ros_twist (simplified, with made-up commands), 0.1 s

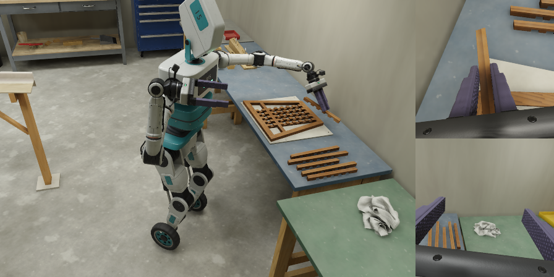R 392 -354 492, 90 43 -7, 43 -90 -1, 128. L 700 423 126, 61 -28 -74, -42 -91 0, 19. Base. Camera 845 -1442 1130, -35 73 -58, 89 45 4

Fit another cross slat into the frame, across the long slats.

right_twist: {linear: {x: 0.000, y: 0.000, z: 0.000}, angular: {x: 0.00, y: 0.00, z: 0.00}}
right_gripper: {position: 0.128}
left_twist: {linear: {x: -0.211, y: 0.064, z: -0.057}, angular: {x: -0.05, y: -0.04, z: -0.52}}
left_gripper: {position: 0.000}
cmd_vel: {linear: {x: 0.000, y: 0.000}, angular: {z: 0.00}}
